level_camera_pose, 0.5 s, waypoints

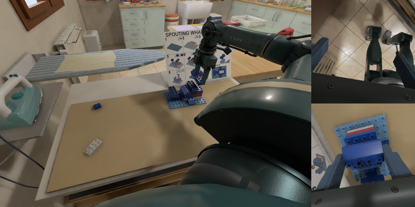R 208 356 569, -2 100 0, 20 1 -98, 62. L -391 182 -91, 0 100 0, 71 0 71, 110. Base. Head -45 43. Camera 1308, 0 68 74, 100 0 0
R552589392498600500520501402062 L402546227500600500571500571110 B500500500 E500500

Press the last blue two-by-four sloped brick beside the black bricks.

R553594393499600501521501402051 E502500
